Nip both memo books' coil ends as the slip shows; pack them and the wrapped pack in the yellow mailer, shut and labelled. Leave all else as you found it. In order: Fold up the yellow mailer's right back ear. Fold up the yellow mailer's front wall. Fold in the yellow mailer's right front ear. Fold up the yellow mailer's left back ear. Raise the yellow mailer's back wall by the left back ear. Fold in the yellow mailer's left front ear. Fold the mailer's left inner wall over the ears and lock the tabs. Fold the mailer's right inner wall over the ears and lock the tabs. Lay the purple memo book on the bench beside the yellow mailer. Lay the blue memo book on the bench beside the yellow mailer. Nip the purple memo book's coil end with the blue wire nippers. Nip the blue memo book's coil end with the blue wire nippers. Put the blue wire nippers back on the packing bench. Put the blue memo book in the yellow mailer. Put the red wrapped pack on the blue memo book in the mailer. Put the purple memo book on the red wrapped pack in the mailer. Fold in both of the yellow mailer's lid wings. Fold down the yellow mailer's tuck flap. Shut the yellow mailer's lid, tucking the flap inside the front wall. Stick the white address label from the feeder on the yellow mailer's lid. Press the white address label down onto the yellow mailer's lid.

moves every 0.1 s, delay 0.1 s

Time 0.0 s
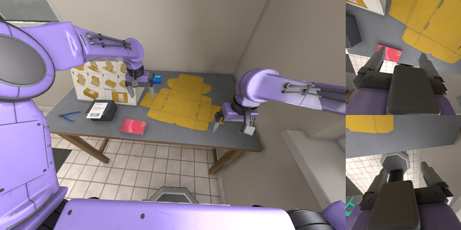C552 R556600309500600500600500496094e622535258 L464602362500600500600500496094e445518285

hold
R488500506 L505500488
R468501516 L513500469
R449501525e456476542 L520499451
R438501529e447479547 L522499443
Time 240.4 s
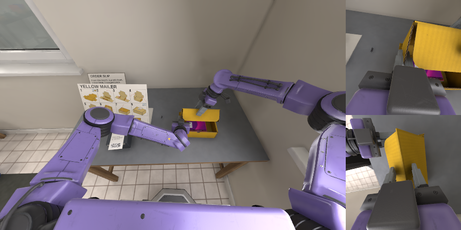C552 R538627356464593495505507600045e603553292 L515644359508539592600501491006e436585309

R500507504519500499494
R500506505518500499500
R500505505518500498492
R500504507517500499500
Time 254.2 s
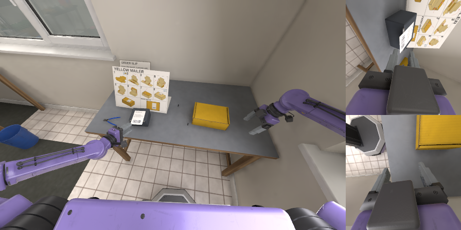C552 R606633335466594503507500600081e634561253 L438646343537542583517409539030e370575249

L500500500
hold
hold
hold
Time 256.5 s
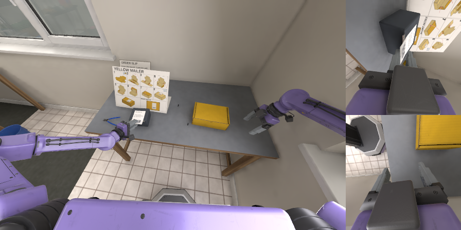C552 R606633335466594503507500600081e634561253 L443652355538542582518409539020e378568273

hold
hold
L500500500500500500490
hold
hold
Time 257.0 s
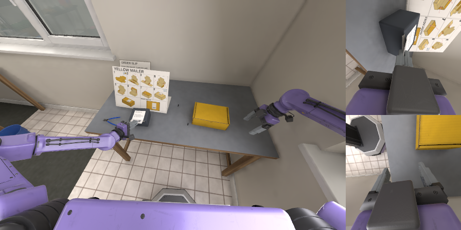C552 R606633336466594503507500600081e634561253 L443652356538542583517409538003e378568273

hold
hold
hold
R492500518500500497480 L500498497499502504500
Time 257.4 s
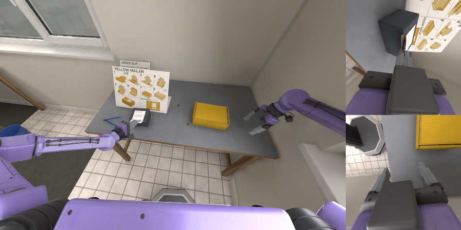C552 R606633336466594503507500600081e634561253 L443651356538540583515409538002e378569273

R484500537500500494460 L500494495498502504500
R477499553499500492500 L500488493
R474499556499500491469e464484559 L499483494498501502500
R474499556500500491500 L499479492
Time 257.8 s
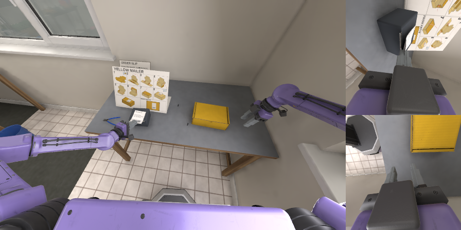C552 R602633345471596502506500600041e628556264 L443650354538543582519410538000e377567271

R475499555500500491481 L502476491
R476499556501501491500 L517480495501500500500
R476499553501501491500 L532486501
R482500539 L545494505502501499500
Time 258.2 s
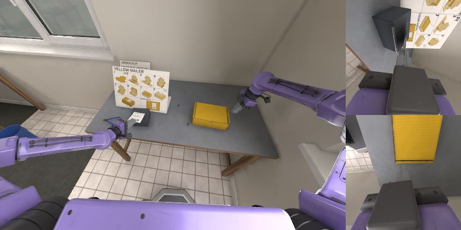C552 R593633364481598501506501600000e613554284 L444642352537544582520410539000e375563266

L550497506502502499500
L552499505503502499500
L552497504503502499500
R501499499500500500500 L552498504503502498500
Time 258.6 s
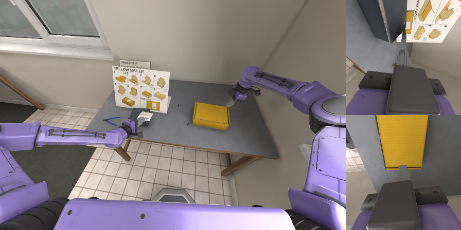C552 R589633373486599501507500600000e604555291 L460641353539541582520409536000e385559280

L551499505503502498500
R499500501 L551500506503503498500
L551500506
L551499505503502499500
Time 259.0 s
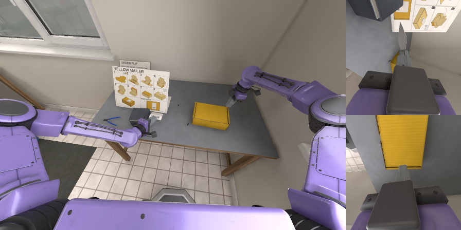C552 R589633373486599501507500600000e604556292 L477640355542538583519407533000e397560294

L551498505503502499500
L550499505503502498500
L550499506503502498500
L550500505503502498500
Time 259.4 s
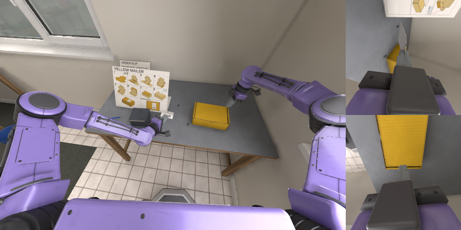C552 R589633373486599501507500600000e604556292 L495640358544534583518406529000e411562303

L551499505503502499500
L551498505503502499500
L551499505502502499500
L550499506502502498500
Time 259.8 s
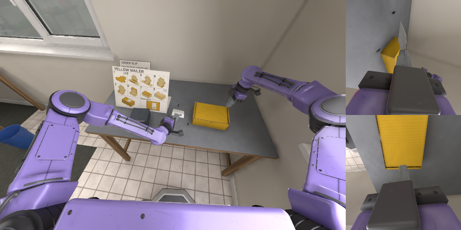C552 R589633373486599501507500600000e604556292 L512640360546531583517405526000e425566308

L550499506502502498500
L550499506503503498500
L550499505503503498500e537516502
Re500500500 L550499505503502499500e536518499
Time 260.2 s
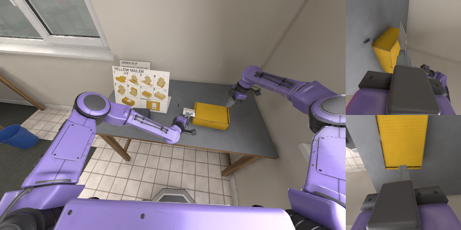C552 R589633373486599501507500600000e604556292 L530640362549527583515404523000e439570310

L550498505503502499500
L550499506503502499500
L550499506503503498500
L550499506
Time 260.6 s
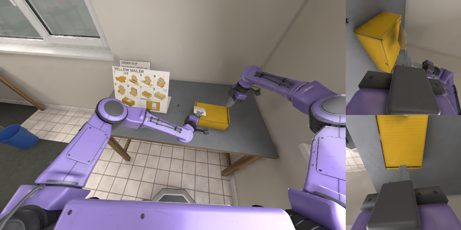C552 R589633373486599501507500600000e604556292 L547639364551524582514403519000e452576309

L550500505502502498500
L549502505502502499500
L546503505502502499500e537528482
L532503504
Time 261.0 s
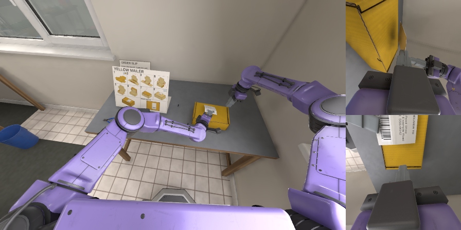C552 R589633373486599501507500600000e604556292 L564639366554520582513402516000e466583305

hold
hold
hold
hold
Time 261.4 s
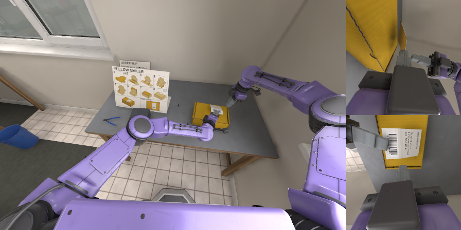C552 R589633373486599501507500600000e604556292 L572640367555519581512402515000e472588302

hold
hold
hold
R489507509 L499507500500499500500e499510497
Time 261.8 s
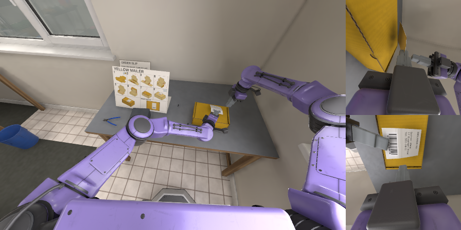C552 R589633373486599501507500600000e604556292 L572640367555519581512402515000e472588302

R479515518500499500500 L499514500e501519495
R471522524 L499521499e503522493
R471526524 L498521498500499500500e503518493
R474528520 L498520496
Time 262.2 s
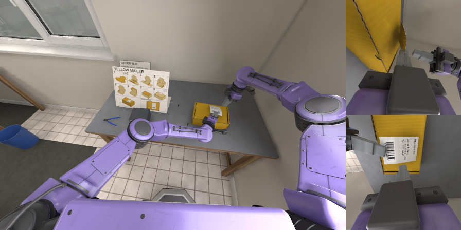C552 R584637378486599501506500600000e598560297 L572644367554519582512402515000e472593301

R478530514 L499517494
R486530508 L499512495
R492529504
R498524502
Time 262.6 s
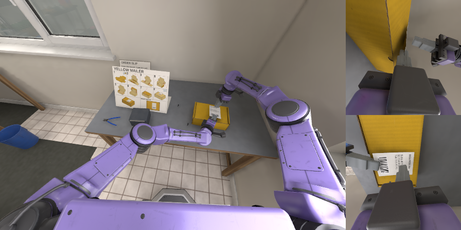C552 R576647383486599500506500600000e588569302 L572650365554519582512402515000e473597298

R499518501 L500500500
R500510500
L500499500500500500510
L500499500500500500508
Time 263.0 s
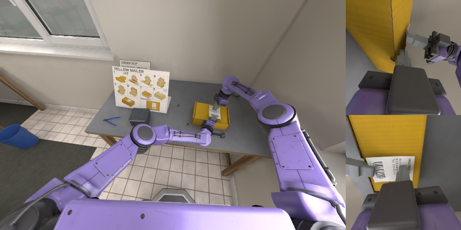C552 R575653384486599501506500600000e585574303 L572650365554519582512402515000e473597298

R500504500 L500498500500500500504
L500498500
R500504500500499500500 L500498498
L498498491
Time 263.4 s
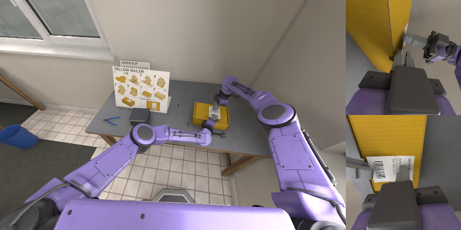C552 R576653384486599501506499600000e586574303 L572650365554519582512402515013e473597299

L494498483499500500506
L484496482496500501500
L474493489491500502510
L461490501486500503500
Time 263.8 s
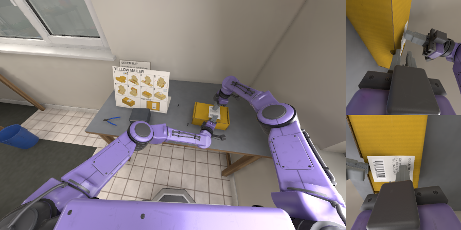C552 R575653384486599502505499600000e586574303 L570649361554520582512402516019e470594301

L452491510482500504511
L448489517480500505500
L446489520479500505511
L446489521479500505500
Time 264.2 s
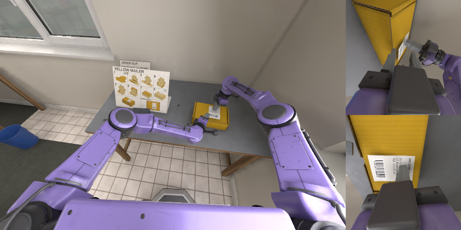C552 R575653384486599501505499600000e586574303 L555645362552537577516407533039e455584309

L448490520480500505500e455466504
L463492515485500503500
hold
hold
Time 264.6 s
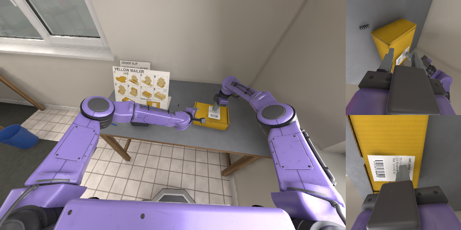C552 R576654384486599501505499600000e586574303 L538642368550555567521418553050e439573311

hold
hold
hold
hold
L500501502
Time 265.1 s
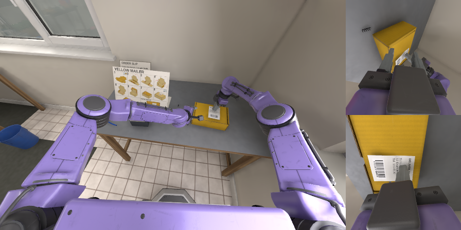C552 R575654384486599501505499600000e586574303 L537642369550557565521419555050e438572311

hold
L501502502
hold
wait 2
R501493499 L492492503500500500510
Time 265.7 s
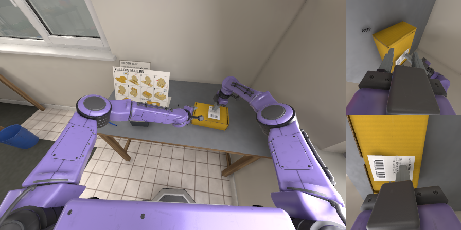C552 R575654384486599501505499600000e586574303 L537642369550557565521419555050e438572311

R500485497 L484484505500500500520
R498486489e521478492 L477477507
R495496480 L477476504500501500510
R495509480 L476475504
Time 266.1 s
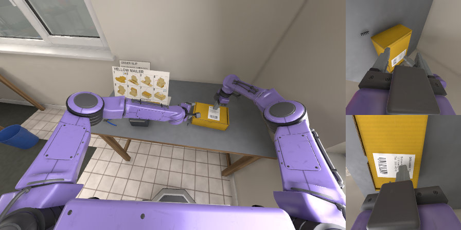C552 R575650381486599501505500600000e588570301 L531637370550557565521419555080e434568309

R498515488 L478476505
R500514496 L484484505
R500507500
R499493498
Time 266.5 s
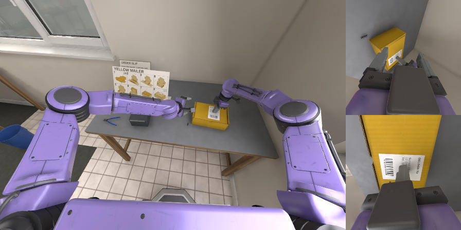C552 R574653378486599501505499600000e593567300 L525629372550557565521419555080e427562308

R498484496
R497486488
R495496480
R495510480 L500499499
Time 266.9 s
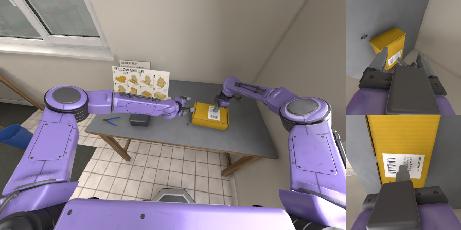C552 R574650375486599501505499600000e595564298 L524629372550557565521419555080e426562308

R497516488
R499514497
R500507500
R499492498
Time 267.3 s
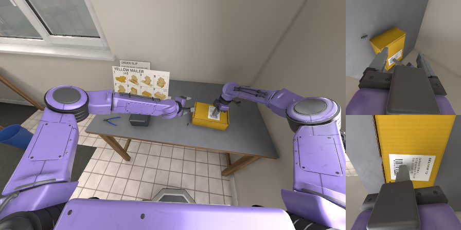C552 R573653372486599501505499600000e597562297 L525629372550557565521419555080e426562308

R499484494
R496485486
R495496478
R495510480
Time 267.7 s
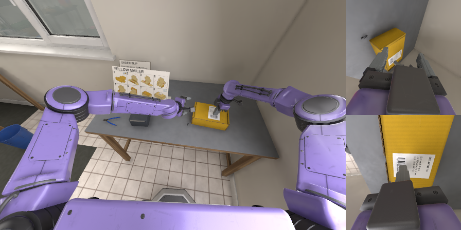C552 R572650369486599501505499600000e599559295 L525629372550557565521419555080e427562308

R498517489e505505498
R500515498e502510501
R501506500500500500511
R506485498
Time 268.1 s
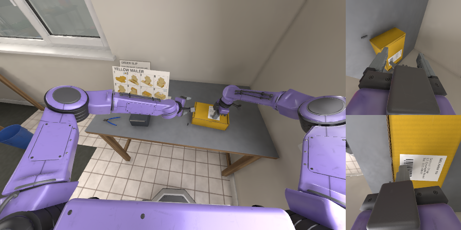C552 R571654365486599501505499600000e601558294 L525629372550557565521419555080e427562308

R513468495500500500540
R528457491500500500535
R541458485500500500539
R550462481
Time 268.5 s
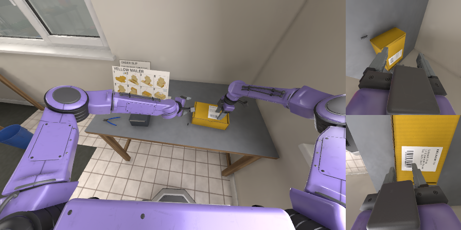C552 R577644363486599502505499600061e605554290 L525629372550557565521419555080e427561308

R550466481
R536477486
R519488493
hold
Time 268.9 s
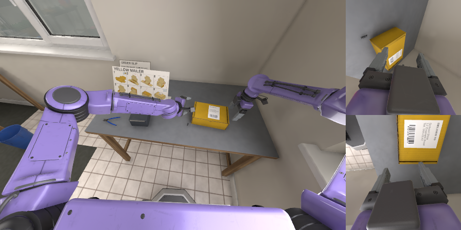C552 R592633358486599502505498600080e614549280 L524629372550557565521419555080e426561308

R501499500499500500500
hold
hold
hold
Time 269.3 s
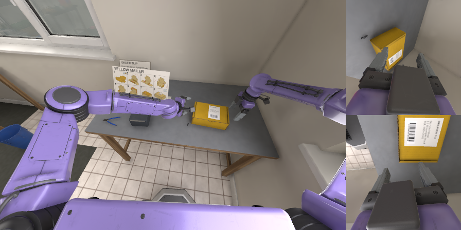C552 R593633357486599501505499600080e615549279 L525629372550557565521419555080e427561308

hold
hold
L499499499
hold
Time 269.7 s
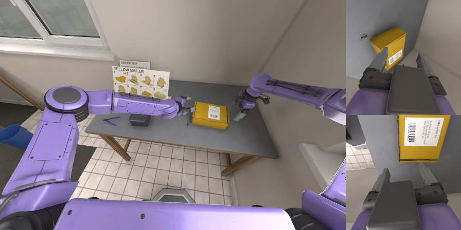C552 R593633357486599501505499600080e615549279 L525629372550557565521419555080e427561308

hold
hold
hold
hold
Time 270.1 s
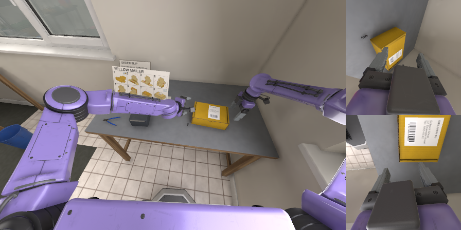C552 R593633357486599501505499600080e615549279 L524629371550557565521419555080e426561308

hold
hold
hold
hold
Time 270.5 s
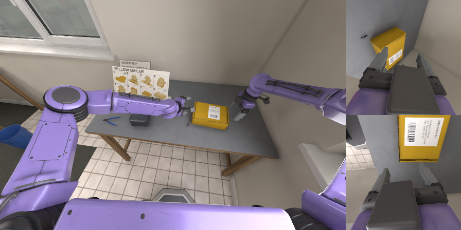C552 R593633357486599501505499600080e615549279 L524629371550557565521419555080e426561308

done
